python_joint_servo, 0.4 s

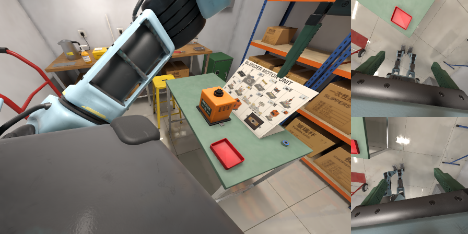R joints 17 135 32 106 138 -94 34, 379 -323 1235, 0 0 -100, 0 -100 0, 110. L joints 142 12 -73 81 -65 115 -102, 430 34 1252, 0 1 -100, 0 -100 -1, 110. Torso joints 426. Base. Head 50 45. Camera 155 63 1338, 46 54 -71, 77 -64 0
right.servo_j([0.301, 2.352, 0.562, 1.848, 2.414, -1.634, 0.591])
right.gripper.move(0.110)
left.servo_j([2.473, 0.212, -1.272, 1.407, -1.136, 2.012, -1.776])
left.gripper.move(0.110)
torso.move(0.426)
base.move(0.000, 0.000, 0.000)
head.move(0.872, 0.785)

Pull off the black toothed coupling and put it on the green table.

right.servo_j([0.300, 2.351, 0.561, 1.847, 2.413, -1.635, 0.589])
left.servo_j([2.473, 0.209, -1.273, 1.405, -1.137, 2.012, -1.776])
base.move(0.003, 0.050, -0.104)
head.move(0.870, 0.785)
